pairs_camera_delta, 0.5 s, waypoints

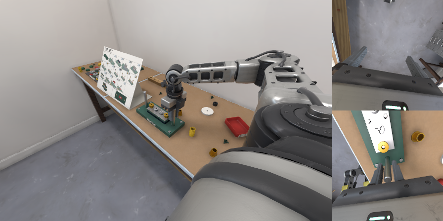R 35 28 587, 1 76 65, 70 -47 54, 26. L -424 50 129, 0 76 65, -70 46 -55, 110. Base. Head -46 40. Camera 1265, 0 -76 -64

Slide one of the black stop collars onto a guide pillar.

R: position x=-1 y=-14 z=-11 | L: position x=+0 y=+0 z=+0 | base forward=+0 left=+0 turn_left=+0.0 | head pan=+0.1 tilt=+0.0
